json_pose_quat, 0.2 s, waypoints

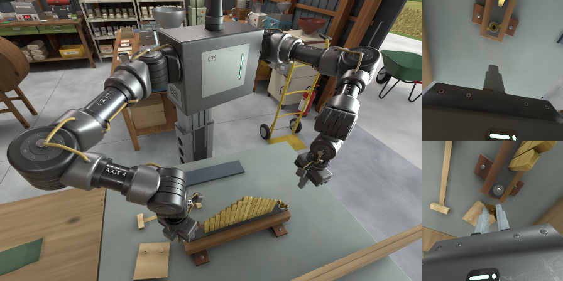R 429 -380 122, 1 0 -100, 90 43 1, 16. L 541 81 171, 0 0 -100, -98 21 0, 0. Base. Camera 680 -451 769, -60 43 -67, 57 82 3
{"right": {"position": [0.429, -0.380, 0.122], "rotation": [0.004, 0.535, 0.845, 0.001], "gripper": 0.016}, "left": {"position": [0.541, 0.081, 0.171], "rotation": [0.002, 0.627, -0.779, 0.000], "gripper": 0.000}, "base": [0.000, 0.000, 0.000]}

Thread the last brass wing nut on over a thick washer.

{"right": {"position": [0.434, -0.348, 0.120], "rotation": [0.002, 0.621, 0.784, -0.003], "gripper": 0.012}, "left": {"position": [0.534, 0.035, 0.149], "rotation": [0.002, 0.599, -0.801, 0.000]}}
